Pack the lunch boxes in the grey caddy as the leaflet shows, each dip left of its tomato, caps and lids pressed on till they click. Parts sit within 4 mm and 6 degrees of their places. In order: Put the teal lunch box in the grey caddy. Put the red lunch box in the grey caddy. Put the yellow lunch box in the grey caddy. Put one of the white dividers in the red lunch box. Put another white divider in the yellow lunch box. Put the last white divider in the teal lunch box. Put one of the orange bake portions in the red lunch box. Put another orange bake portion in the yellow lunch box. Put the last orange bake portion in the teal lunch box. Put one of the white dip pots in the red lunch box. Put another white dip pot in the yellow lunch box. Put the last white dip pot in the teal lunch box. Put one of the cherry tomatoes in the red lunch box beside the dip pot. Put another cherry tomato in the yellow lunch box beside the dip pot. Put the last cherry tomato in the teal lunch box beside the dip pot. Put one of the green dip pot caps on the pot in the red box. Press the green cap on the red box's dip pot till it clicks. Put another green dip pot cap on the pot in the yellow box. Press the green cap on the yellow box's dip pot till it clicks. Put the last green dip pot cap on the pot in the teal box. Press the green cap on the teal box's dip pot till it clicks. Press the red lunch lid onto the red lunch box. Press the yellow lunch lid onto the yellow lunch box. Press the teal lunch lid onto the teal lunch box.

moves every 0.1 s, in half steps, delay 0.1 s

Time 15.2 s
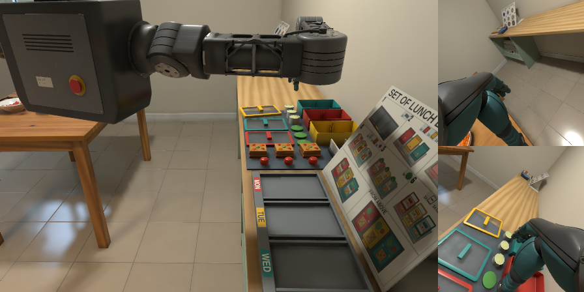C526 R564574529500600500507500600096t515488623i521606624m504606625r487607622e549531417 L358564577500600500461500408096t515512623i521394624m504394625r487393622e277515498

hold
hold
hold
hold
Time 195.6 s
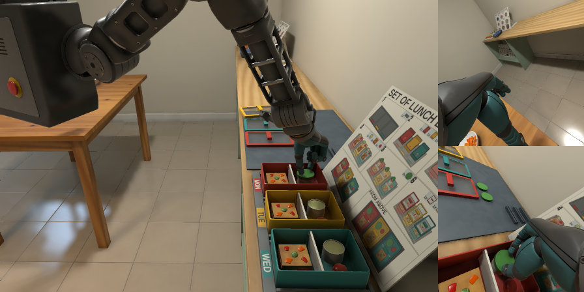C526 R555607433501600502578498562012t515528624i516566626m506543571r490540566e490487391 L341564584500600500450500414096t515512623i521394624m504394625r487393622e250515516

Rm500500502
Rm500501502
R500500500499498502500 L500500500
hold
hold
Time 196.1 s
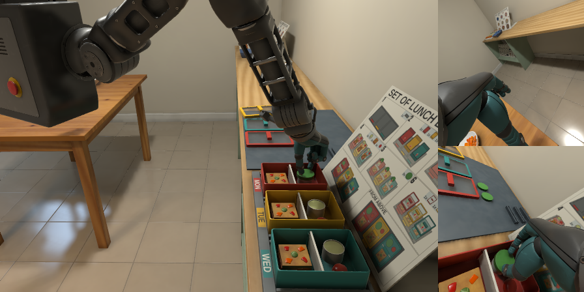C526 R555607433501600501578499563012t515528624i516566626m507544574r490541566e491487392 L341564584500600500450500414096t515512623i521394624m504394625r487393622e250515516

R500500500
hold
hold
R501494498t500494500i499506499
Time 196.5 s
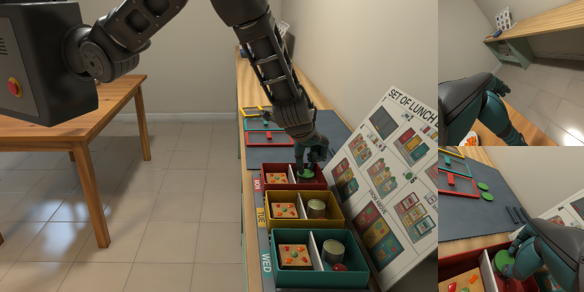C526 R555607433501600501578499563012t515528624i516566626m507544574r490541566e491486393 L341564584500600500450500414096t515512623i521394624m504394625r487393622e250515516

R501486498t500485500i499515499
R502476501i500514500
R501470508
R506476533
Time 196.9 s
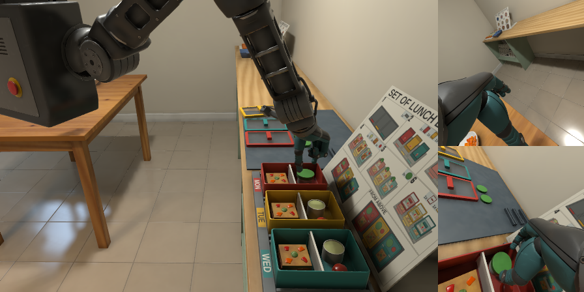C526 R555603434501600501578499563032t515514624i515580625m506544574r490541566e491483396 L341564584500600500450500414096t515512623i521394624m504394625r487393622e250515516

R512486564
R518496589
R522500603501498498500
R524500610
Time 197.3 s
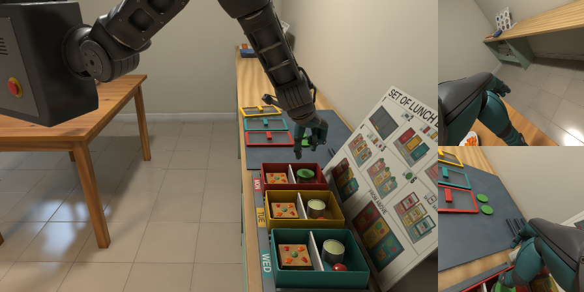C526 R558600446500600501578499563035t515513624i515581625m506544574r490541566e492484397 L341564584500600500450500414096t515512623i521394624m504394625r487393622e250515516

R526498611501498498500e540564502
R523498611501498498500e543564517
R523500611501496498500e544580515
R523502611e544600515
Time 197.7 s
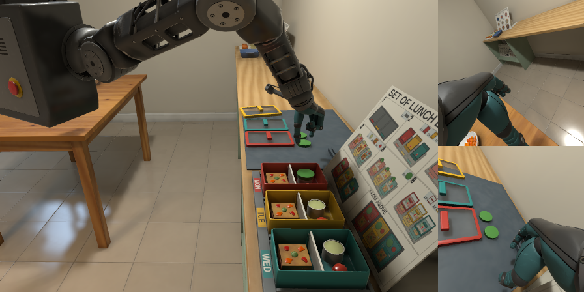C526 R563600473501600502576498564035t515512624i515581625m506544574r490541566e500499395 L341564584500600500450500414096t515512623i521394624m504394625r487393622e250515516

R521502610501498498500
R518504595503498497500
R518508576e513664519
R516512569e504658539
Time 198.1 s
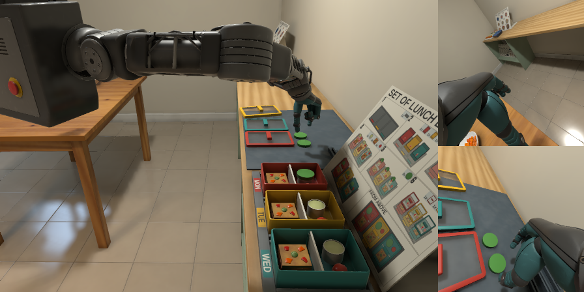C526 R568601494501600502575498566035t515512624i515581625m506544574r490541566e508526398 L341563584500600500450500414096t515512623i521394624m504394625r487393622e250515516

R512520574e501630560
R512530571501498498500
R507534552
R502530530
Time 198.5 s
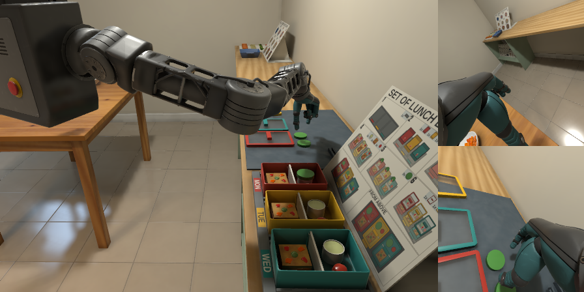C526 R571606508501600503575497566035t515512624i515581625m506544574r490541566e509554409 L341564584500600500450500414096t515512623i521394624m504394625r487393622e250515517

R501520511
hold
hold
hold
R497510500500498500500
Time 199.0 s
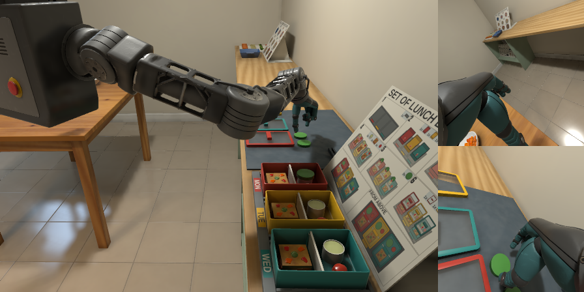C526 R571609511501600503575497566035t515512624i515581625m506544574r490541566e508559413 L341564584500600500450500414096t515512623i521394624m504394625r487393622e250515516

R494520501
R494528501
R497528500498500499500
R500524500
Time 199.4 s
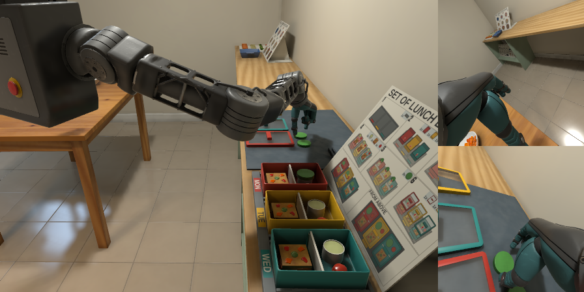C526 R571613511501600503574497567035t515512624i515581625m506544574r490541566e508560413 L341564584500600500450500414096t515512623i521394624m504394625r487393622e250515516

R500518500500500500500
hold
hold
R500502500t500506500i500495500
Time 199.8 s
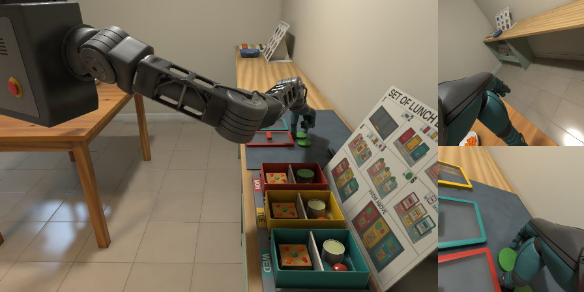C526 R570617511502600502574497567035t515512624i515581625m506544574r490541566e507562414 L341564584500600500450500414096t515512623i521394624m504394625r487393622e250515516

hold
Ri500495500
Rt500505500i500495500
Ri500495500
Rt500501500i500498500
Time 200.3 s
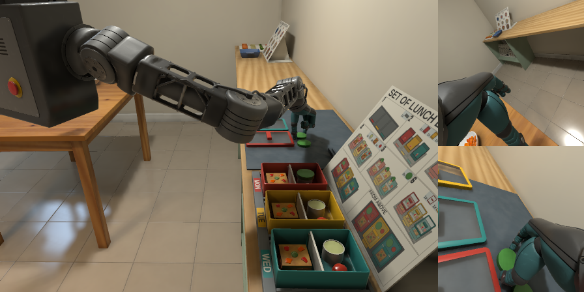C526 R571617511501600502574497567028t515516624i515575626m506544574r490541566e507562414 L341564584500600500450500414096t515512623i521394624m504394625r487393622e250515516

Rt500504500i500497499m500500498r500500498
Rm500500497r500500497
Rt500506499i500495499m500500497
Rm500500497r500500497
R500500500m500500497r500501498
R500494500t500505500
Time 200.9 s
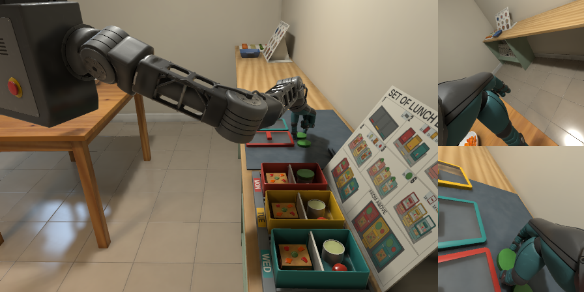C526 R571617511501600502574497567028t515516624i515574625m507544571r490541562e507562414 L341564584500600500450500414096t515512623i521394624m504394625r487393622e250515516

R500486500
R500478500
R502478501
R502486501
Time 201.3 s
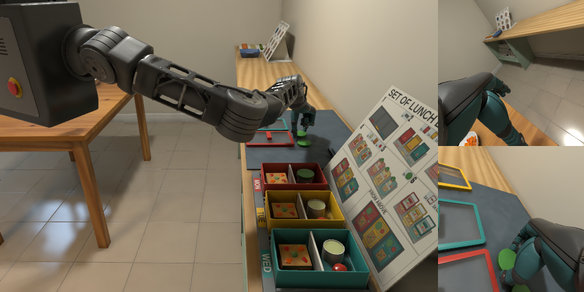C526 R570614511502600502574497567028t515517624i515574625m507544569r490541561e508561413 L341564584500600500450500414096t515512623i521394624m504394625r487393622e250515516

hold
hold
hold
R499484494
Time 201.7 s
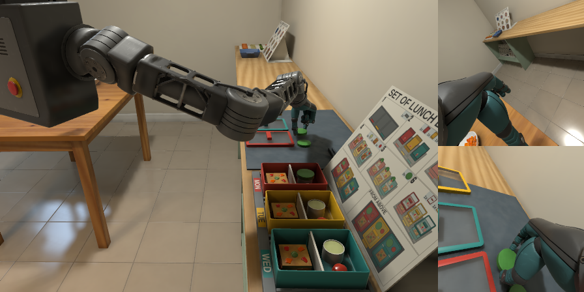C526 R570612511502600502574497567028t515517625i515574625m507544569r490541561e508560413 L341564584500600500450500414096t515512623i521394624m504394625r487393622e250515516

R499466486500504500500
R496456466500512500500
R494458444500520500500
R491466426500526500500
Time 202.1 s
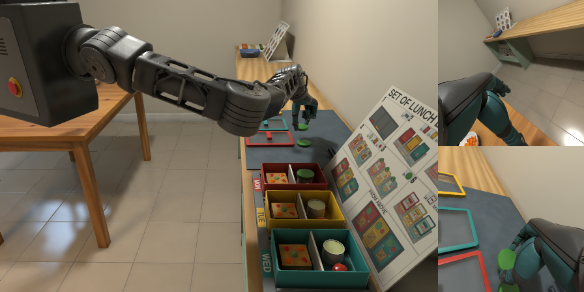C526 R570605506502600503578497563028t515517625i515574625m507544569r490541561e509556409 L341564584500600500450500414096t515512623i521394624m504394625r487393622e250515516

R487476420500528500500
R486484416500530500500e497338462
R485490411500534503500
R488494400502538501500
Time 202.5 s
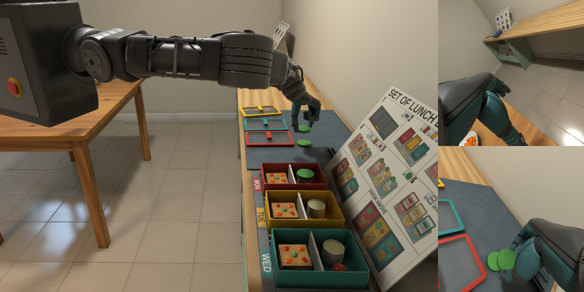C526 R567601489503600502590496544028t515517625i515574625m507544569r490541561e509529398 L341563584500600500450500414096t515512623i521394624m504394625r487393622e250515516

R485500401500538500500
R486498403500538500500
R486498409500538503500
R488500410500538503500
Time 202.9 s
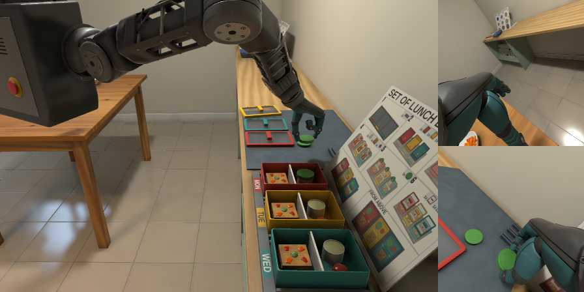C526 R563600468503600502598497518028t515517625i515574625m507544569r490541561e503505395 L341564584500600500450500414096t515512623i521394624m504394625r487393622e250515516

R488500410500538500500
R485500411500538500500
R485500411499538502500
R486500409499538502500
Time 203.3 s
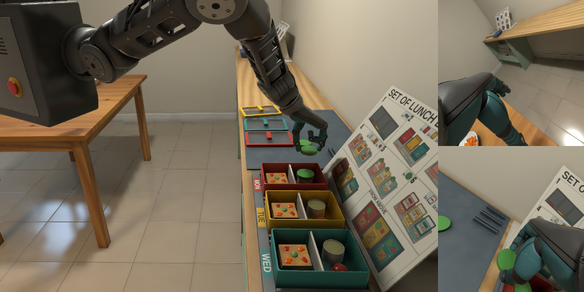C526 R560600448503600502599497489028t515517625i515574625m507544569r490541561e496496391 L341564584500600500450500414096t515512623i521394624m504394625r487393622e250515516

R486500409500538500500
R486500406498538499500
R484500405499536502500e475472495
R486500403499536502500e476472498
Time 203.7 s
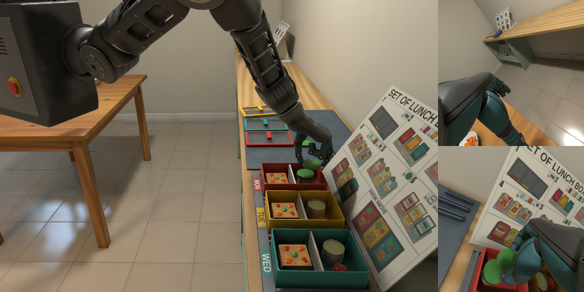C526 R557600428503600501592497462028t515517625i515574625m507544569r490541561e491490389 L341564584500600500450500414096t515512623i521394624m504394625r487393622e250515516

R485500401500536500500
R484502405500534500500
R487504415500528500500
R490508436499522502500
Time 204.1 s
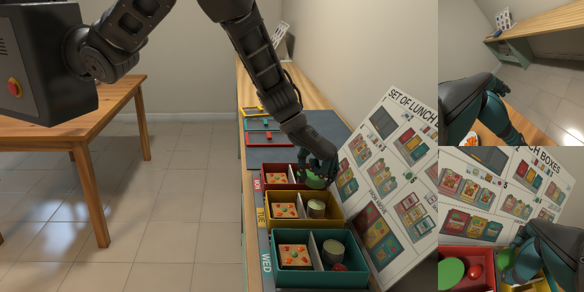C526 R554601407503600501579498439028t515517625i515574625m507544569r490541561e485485387 L341564584500600500450500414096t515512623i521394624m504394625r487393622e250515516

R494516457499514502500
R496516476498508499500
R498508490498504499500
hold
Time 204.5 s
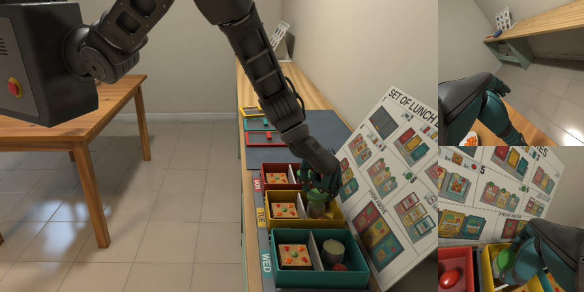C526 R552603399503600500573498432028t515517625i515574625m507544569r490541561e485485386 L341564584500600500450500414096t515512623i521394624m504394625r487393622e250515516

R502500501
hold
hold
hold
R499500502
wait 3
R505500504494496508500
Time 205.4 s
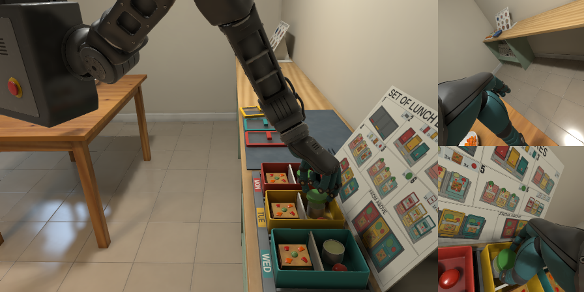C526 R552604399503600500573497432028t515517625i515574625m507544569r490541561e485485386 L341564584500600500450500414096t515512623i521394624m504394625r487393622e250515516

R507502508486492517500
R508504509482492519500
R507504508483492517500
R505508504488494511500
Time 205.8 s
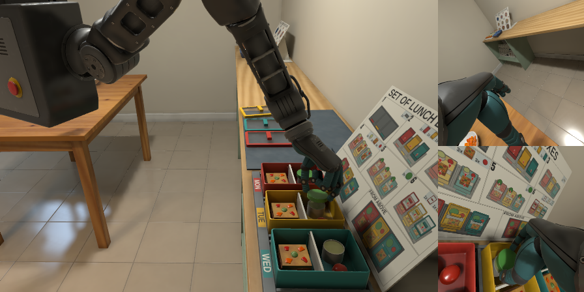C526 R553604400494599491576499435028t515517625i515574625m507544569r490541561e488486389 L341564584500600500450500414096t515512623i521394624m504394625r487393622e250515516

R503514500
R500516500
R500514500
R500512500
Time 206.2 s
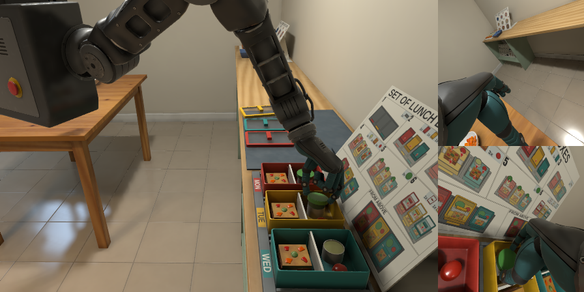C526 R554606400489598486578500437028t515517625i515574625m507544569r490541561e491489391 L341564584500600500450500414096t515512623i521394624m504394625r487393622e250515516

R500508500
R497504497500502500500
R495502493501504498500
R493502492506504492500
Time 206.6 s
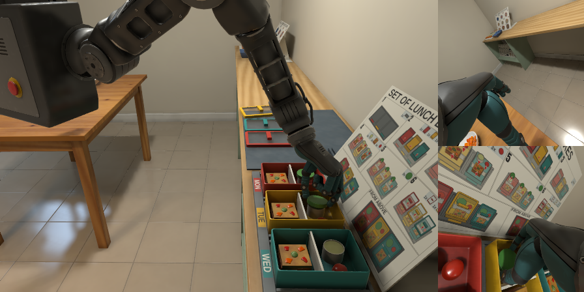C526 R553608400489598486578500437028t515517625i515574625m507544569r490541561e492490391 L341564584500600500450500414096t515512623i521394624m504394625r487393622e250515516

R495504493514506486500
R494506495519508482500
R495506496518510484500
R500502500510506490500
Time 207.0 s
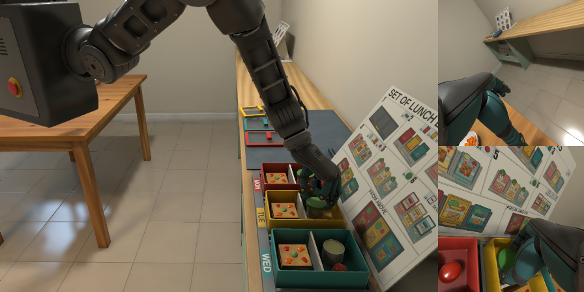C526 R553609399498600495574499433028t515517625i515574625m507544569r490541561e490489388 L341564584500600500450500414096t515512623i521394624m504394625r487393622e250515516

R504500501504500495500
R504500501
hold
hold
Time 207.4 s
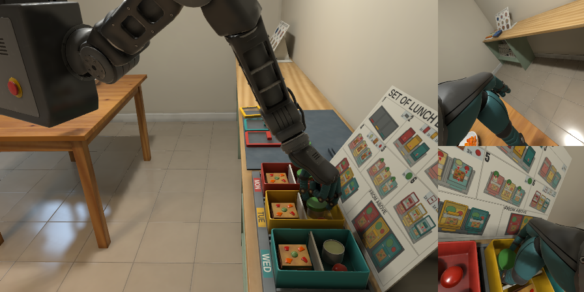C526 R553610399503600500573498432028t515517625i515574625m507544569r490541561e488489387 L341564584500600500450500414096t515512623i521394624m504394625r487393622e250515516

Rt500504500i501497500
Rt500501500i500499500
Rt500499500i500501500
R500498500t500497500i500502500
